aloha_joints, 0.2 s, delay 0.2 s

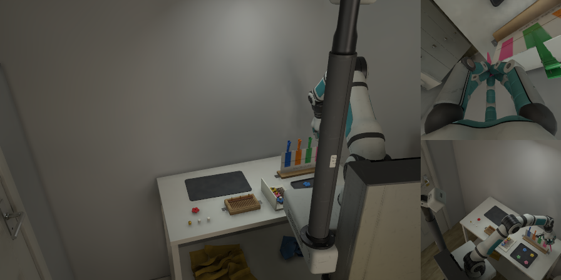R joints 7 46 81 -20 49 -5, 700 -148 958, 6 -27 -96, 98 18 1, 10, tips 0 -15 145, 8 -3 142, 6 10 144, -7 10 143, -9 -3 143. Torso joints 727. Base. Camera -689 489 1733, 89 -4 -46, -7 -100 -4
[0.129, 0.802, 1.411, -0.349, 0.862, -0.084, 0.06, 0.000, -0.015, 0.145, 0.008, -0.003, 0.142, 0.006, 0.010, 0.144, -0.007, 0.010, 0.143, -0.009, -0.003, 0.143, 0.727, 0.000, 0.000, 0.000]

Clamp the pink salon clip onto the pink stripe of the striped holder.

[0.126, 0.801, 1.415, -0.347, 0.865, -0.091, 0.00, 0.000, 0.006, 0.130, -0.010, 0.000, 0.129, -0.003, -0.006, 0.133, 0.003, -0.007, 0.130, 0.010, 0.000, 0.129, 0.727, 0.000, 0.000, 0.000]
